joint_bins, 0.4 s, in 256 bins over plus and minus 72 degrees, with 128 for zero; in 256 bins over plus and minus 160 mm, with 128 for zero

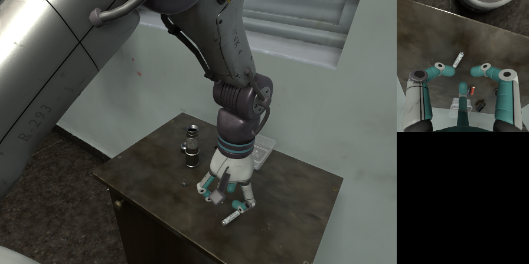R joints 26 43 104 34 -84, 396 -167 662, -1 0 -100, 53 85 0, 28, tips 0 -21 111, 18 10 111, -18 10 111. Torso joints 416. Camera 58 -216 1060, 77 26 -58, 33 -94 2

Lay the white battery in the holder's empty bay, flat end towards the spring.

129 132 129 123 127 56 128 129 127 127 128 128 129 128 128 128
